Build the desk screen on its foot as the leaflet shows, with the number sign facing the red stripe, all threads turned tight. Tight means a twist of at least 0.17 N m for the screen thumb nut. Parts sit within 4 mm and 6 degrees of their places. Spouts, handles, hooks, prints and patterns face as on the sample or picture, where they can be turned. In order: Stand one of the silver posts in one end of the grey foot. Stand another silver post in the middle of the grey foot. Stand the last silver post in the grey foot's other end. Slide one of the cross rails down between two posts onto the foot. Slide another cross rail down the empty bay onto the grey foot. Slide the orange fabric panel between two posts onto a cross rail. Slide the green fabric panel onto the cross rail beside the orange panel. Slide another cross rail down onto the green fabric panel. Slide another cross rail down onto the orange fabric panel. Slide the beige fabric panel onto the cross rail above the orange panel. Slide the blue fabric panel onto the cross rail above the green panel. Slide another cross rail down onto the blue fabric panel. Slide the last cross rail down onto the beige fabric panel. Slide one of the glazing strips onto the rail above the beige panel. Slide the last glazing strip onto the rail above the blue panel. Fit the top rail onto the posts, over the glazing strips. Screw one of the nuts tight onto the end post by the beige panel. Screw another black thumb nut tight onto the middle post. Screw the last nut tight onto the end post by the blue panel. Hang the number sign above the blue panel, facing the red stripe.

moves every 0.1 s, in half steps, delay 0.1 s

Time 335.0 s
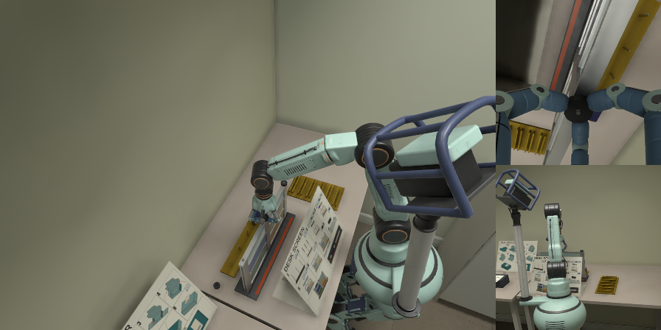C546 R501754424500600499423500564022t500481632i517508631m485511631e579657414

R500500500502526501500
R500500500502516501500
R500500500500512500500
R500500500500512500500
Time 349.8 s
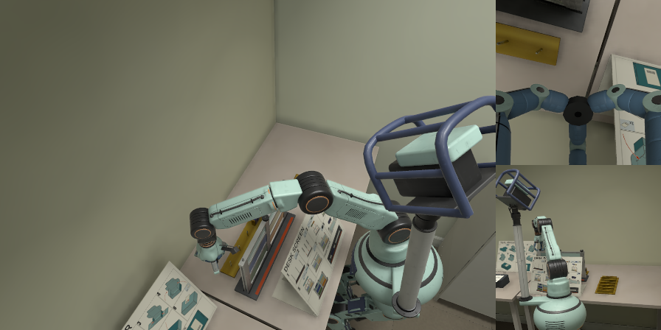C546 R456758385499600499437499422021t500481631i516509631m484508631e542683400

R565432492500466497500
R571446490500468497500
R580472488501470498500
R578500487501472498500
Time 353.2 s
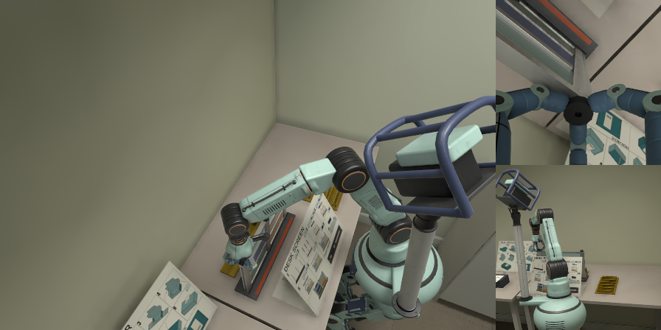C546 R480754382500600499471499404021t500481631i516509631m485509631e560667402

R502500501500564500500
R502500501500588500500
R502500501500600500500
R502500501498602499500
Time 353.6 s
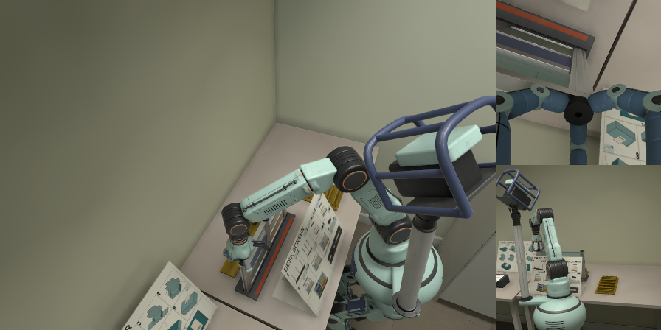C546 R480754382499600500427499432021t500481631i516509631m484509632e561666402

R502500501498602499500
R502500501500600500500
R500498500500600500500
R501498498500602500500
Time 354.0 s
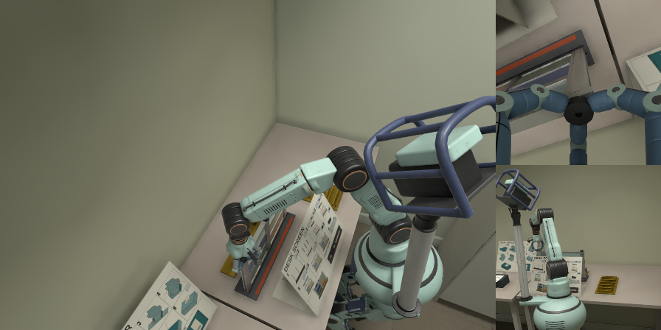C546 R480754382499600500400499501021t500481631i517509632m485509632e560666402

R500500500500600500500
R500500500500602500500
R500500500500602500500
R498500499500600500500
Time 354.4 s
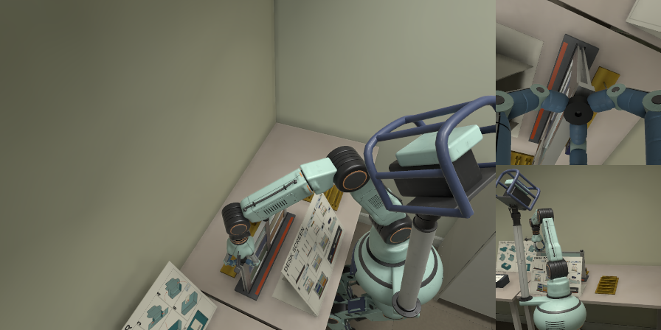C546 R480754382499600500423500563021t500481631i517509632m485509632e560666402

R498498499500600500500
R498500499499600502500
R498500499499600502500i490494493m510494493
R497498500500600500500
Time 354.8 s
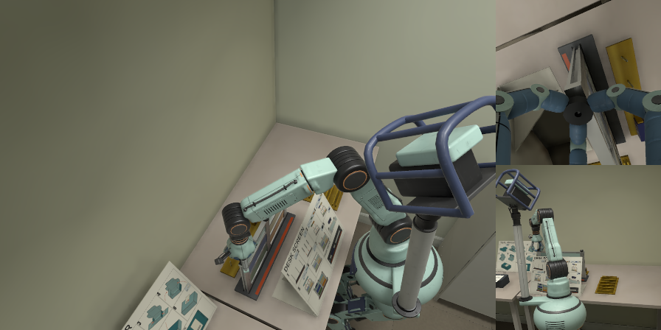C546 R480754382499600499487501599021t500481631i516509632m484509632e561666402

R497500500501600498500
R497500500500602500500
R497498500500602500500
R499498502500594500500
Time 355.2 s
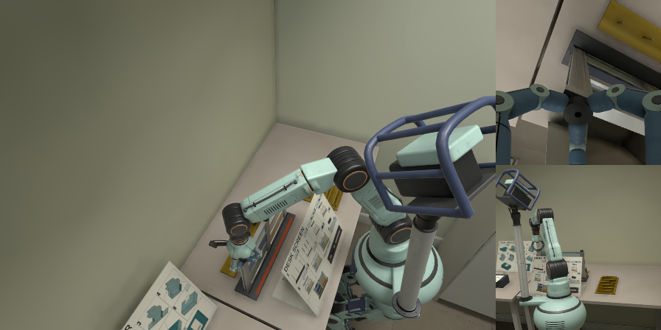C546 R480754382499600499566501575021t500481632i516509631m484508632e561666402

R499500502500558500500
R499498502500522500500
hold
hold
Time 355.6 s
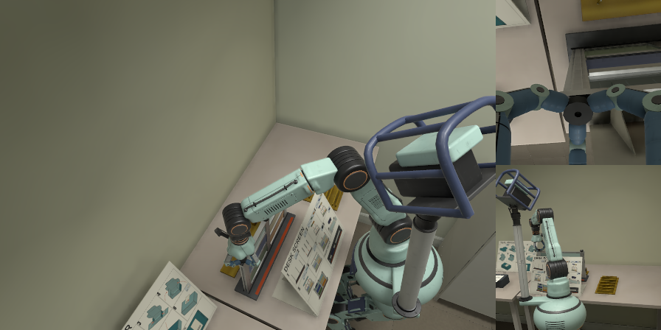C546 R480754382499600499589501546021t500481632i516509631m484508632e561666402

R500500500500500500500
hold
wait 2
R499498502500498500500t500505497i492495495m509496495
R498498503500494500500t500502499i496498498m504498498
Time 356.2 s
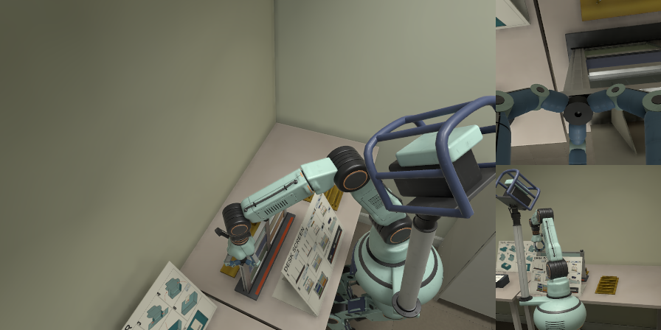C546 R480754382499600499588501547021t500481632i516509631m484508632e561666402

R498498503500480500500t500499500i501500500m499500500
R498500503500462500500t500497500i502501500m498501500
R499500502500432500500t500496500i504502500m497502500
R499500502500408500500
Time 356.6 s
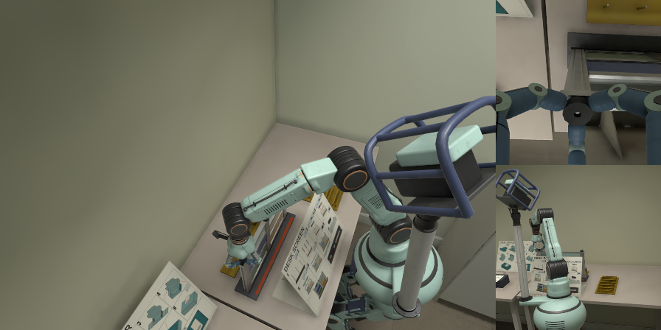C546 R480754382499600499577501564026t500478632i517510632m481509632e561666402

R500500500500396500500m499502499
R500500500500394500500t500499500i502501500m498502500
R500500500500392500500
R500500500500392500500i501501501
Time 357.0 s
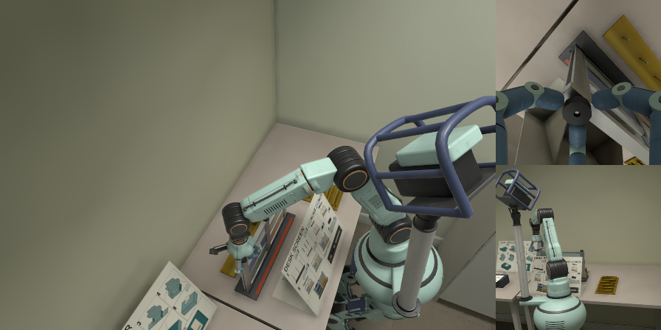C546 R480754382499600499510501599031t500476632i521512632m479511632e561666402

R500500500500394500500t500499501
R500500500500394500500m500501501
R500500500500394500500
R498500499500394500500m500501500
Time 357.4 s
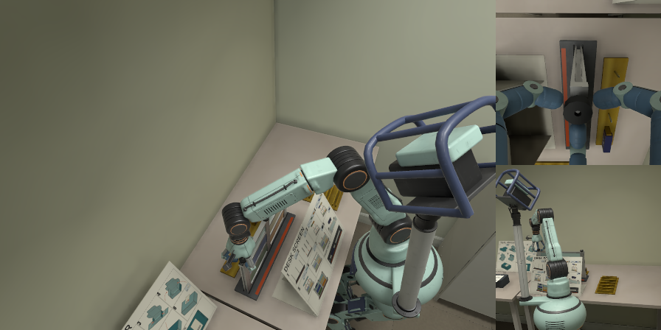C546 R480754382499600499429500570034t500475633i521512633m479512633e561666402

R498500499500394500500
R500500500500394500500
R500500500500392500500
R500500500500394500500
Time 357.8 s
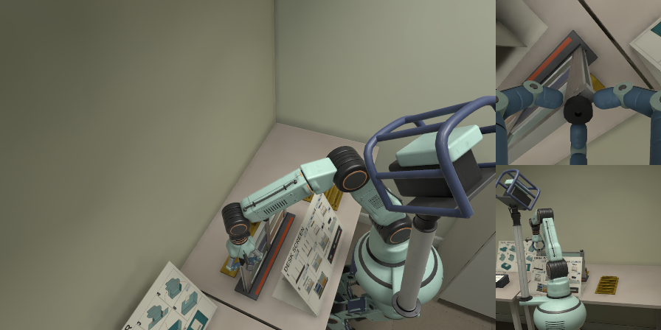C546 R480754382499600499400499498034t500475633i521513633m479513632e561666402

R500500500500394500500
R500500500500394500500
R500500500500394500500
R500500500500394500500
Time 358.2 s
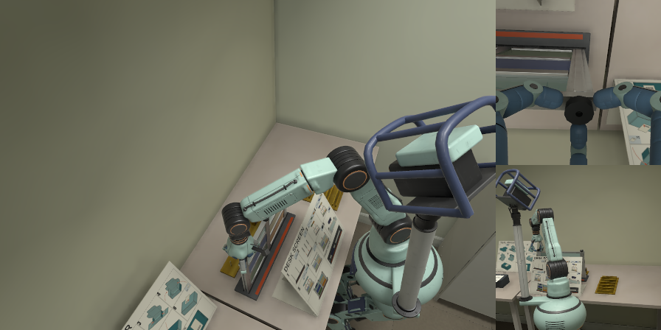C546 R480754382499600499432499426034t500475633i521513633m479513632e561666402

R500500500500394500500
R500500500502394501500
R500500500502394501500
R500500500500394500500
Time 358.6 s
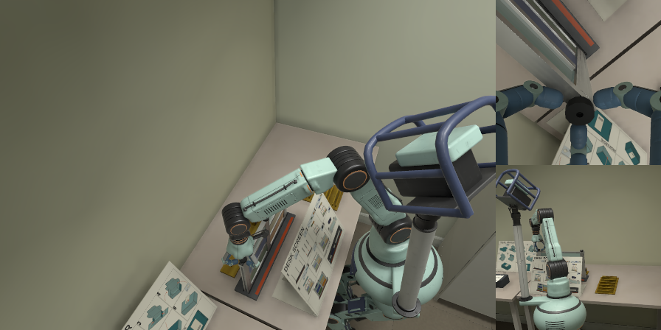C546 R480754382499600500505500400034t500475633i521513633m479513632e561666402

R500500500500394500500
R500500500500394500500
R500500500500396500500
R500500500500402500500
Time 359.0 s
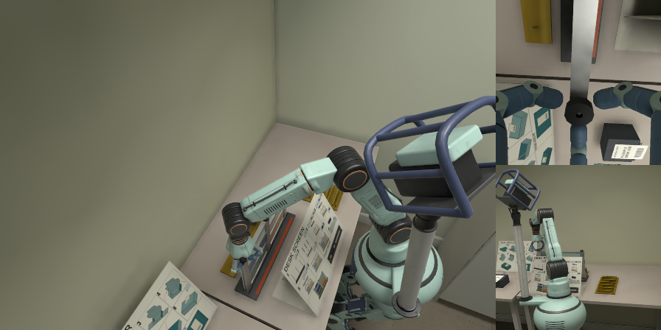C546 R480754382499600499568500427034t500475633i521513633m479513632e561666402

R500500500500438500500
R500500500500478500500
hold
hold
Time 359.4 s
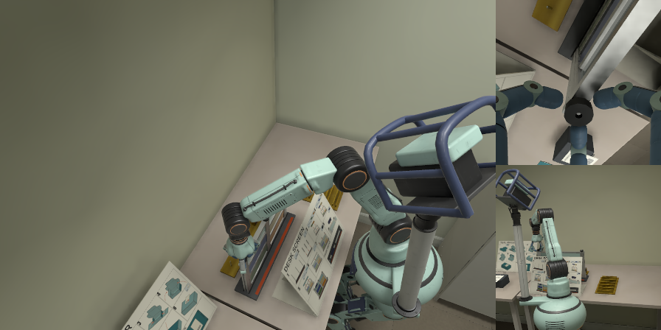C546 R480754382499600499590500457034t500475633i521513633m479513632e560666402

R500500500500502500500t500505500i496497500m504497500
R501500498500506500500
R501500498500520500500t500505500i495497500
R500500500500538500500t500500499i498499499m501499499
R500500500500568500500t500502498i496498497m504498498
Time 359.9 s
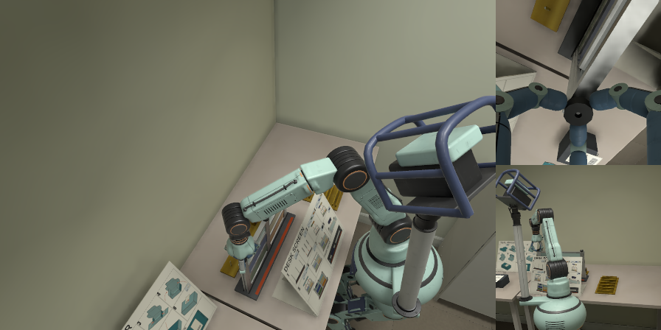C546 R480754382499600499585500448025t500479633i518510633m482510632e561666402

R500500500500594500500t500503498i494497496m505497497
R500500500500604500500t500502499i495498497m504498498
R500500500500606500500t500502499i495498497m504497497
R500500500500606500500t500503499i494498497m505497497
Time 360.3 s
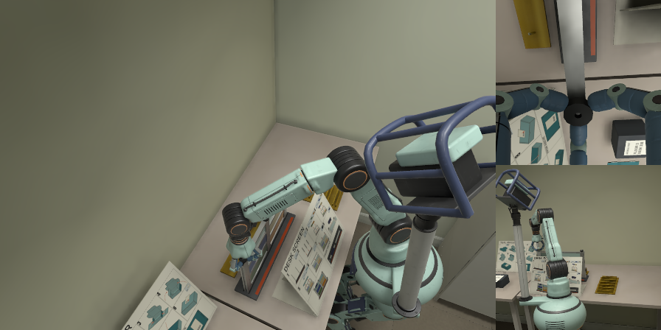C546 R480754382499600499533500406023t500480632i517509632m483510632e561666402

R499500502500606500500t500503498i494497496m506496496
R499500502500606500500t500504498i493497496
R500500500498608499500m506496496
R500498500498606499500t500503498
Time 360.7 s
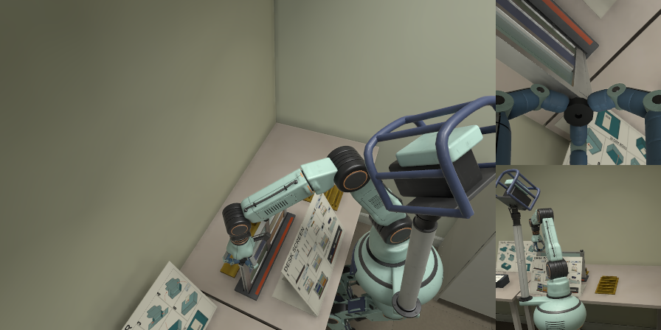C546 R480754382499600500455499411022t500481631i517509632m484510631e561666402

R499498502500604500500
R499498502500604500500
R499498502500604500500
R499498502500606500500
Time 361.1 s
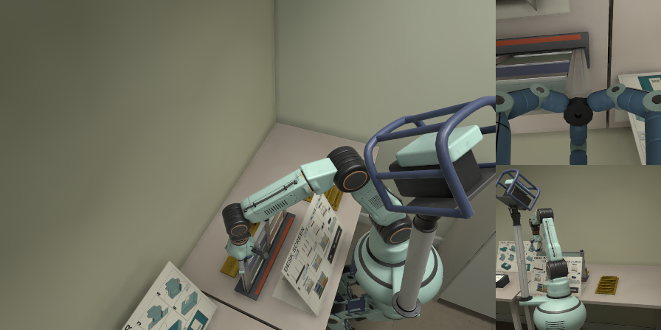C546 R480754382499600500405499469022t500481631i517509632m484510631e560666402

R500498503500606500500
R500498503500608500500
R502498501499608502500
R502498501499606502500
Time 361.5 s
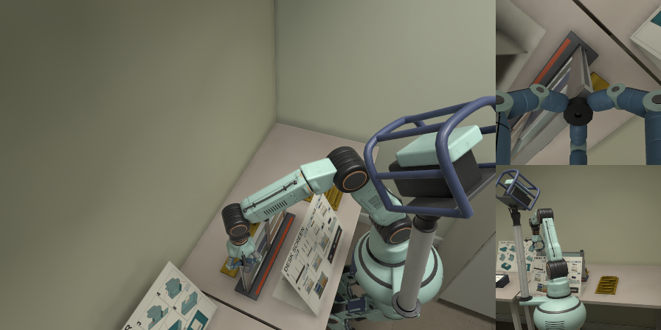C546 R480754382499600500412500547022t500481631i517508632m484509631e561666402

R502498501500604500500
R502498501500606500500
R502498501500604500500
R502498501499608502500
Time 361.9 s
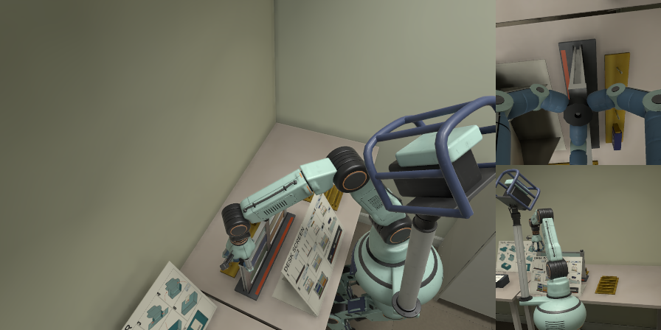C546 R480754382499600500471500596022t500481631i517508632m484509631e560666402

R500498500499608502500
R502498501500606500500
R502498501500604500500
R500498500500606500500
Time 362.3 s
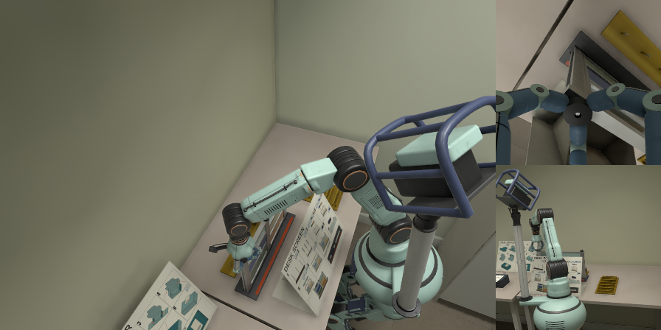C546 R480754382499600500549501587022t500480631i517508632m484509631e561666402

R500498500500598500500
R500498500500562500500
hold
R500498500500504500500t500503499i494499497m505498498
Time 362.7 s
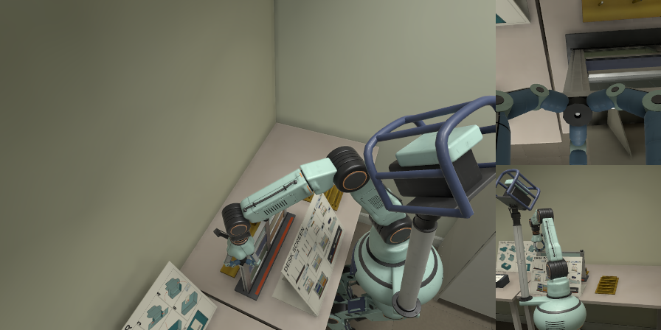C546 R480754382499600500588501547022t500481631i517508632m483509631e560666402

Rt500502499i495500498m504498498
hold
hold
hold
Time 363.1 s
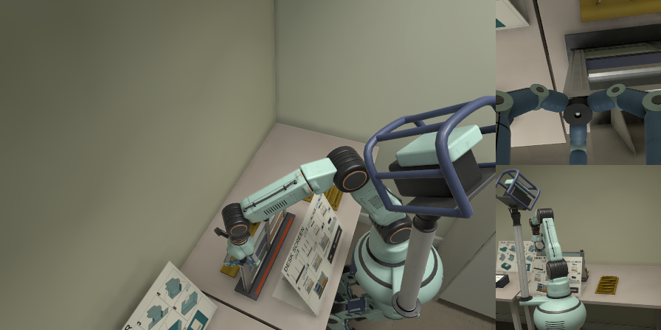C546 R480754382499600500588501547023t500480632i516509632m483509632e560666402

hold
R503498500
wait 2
Rt500502499i496499498m504499498
R500498500500496500500t500501499i499500499m501499499
R500498500500480500500t500499500i501501500m499501500
R500498500500462500500t500497500i503502500m497502500
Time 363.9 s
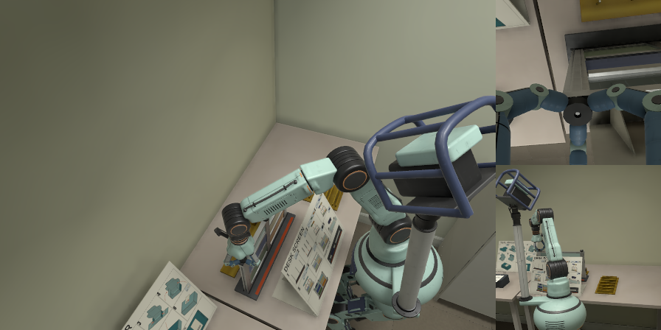C546 R480754382499600500587501549023t500480632i517509632m483510632e560666402

R503498500500434500500t500496500i503502500m497502500
R503500500500408500500
R500500500500396500500i502501500
R499500502500394500500i502501500m499501500
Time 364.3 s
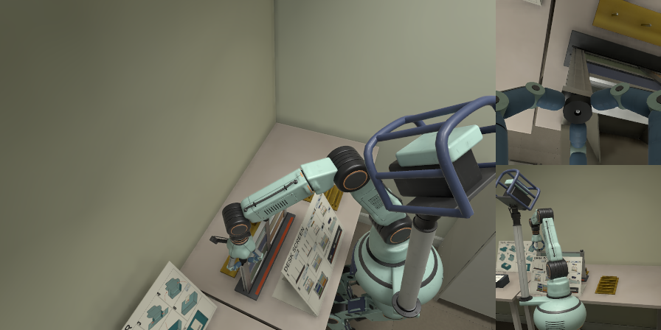C546 R480754382499600500548501588031t500476632i520511632m480511632e561666402

R500500500500396500500
R500500500500396500500t500499501
R500500500500394500500
R500500500500392500500
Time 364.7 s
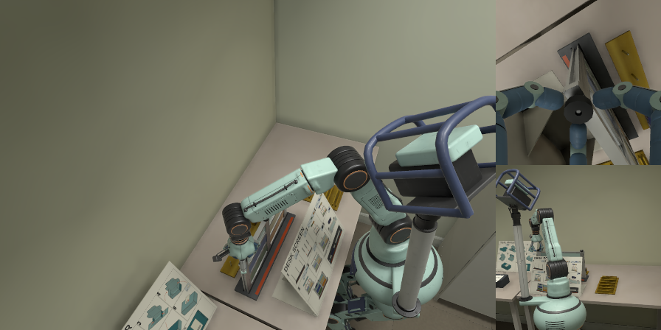C546 R480754382499600500471500596033t500475632i521512632m479512632e561666402

R500500500500394500500
R500500500500396500500
R500500500500396500500
R500500500500394500500
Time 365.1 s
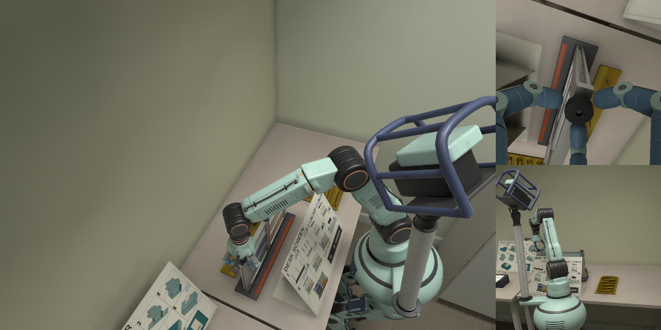C546 R480754382499600500417499555034t500475633i522512632m479512632e561666402

R500500500501394498500
R500500500501394498500
R500500500500396500500
R500500500500394500500
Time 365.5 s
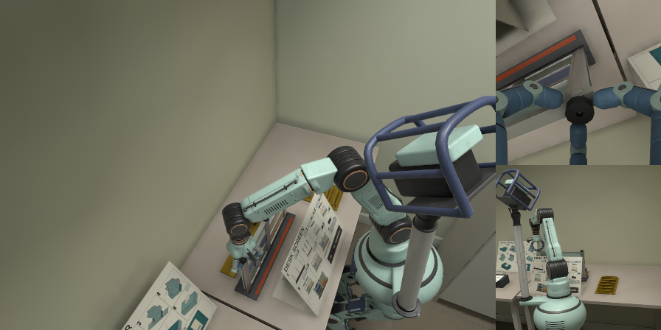C546 R480754382499600500405499469034t500475633i522512632m479512632e561666402

R500500500500396500500
R500500500500394500500
R500500500500394500500
R500500500500394500500
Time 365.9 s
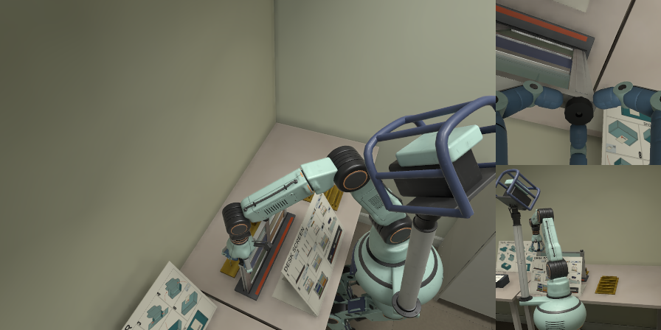C546 R480754382499600499456499410034t500475633i522512632m479512632e561666402

R500500500500394500500
R500500500500394500500
R500500500502396501500
R500500500502394501500
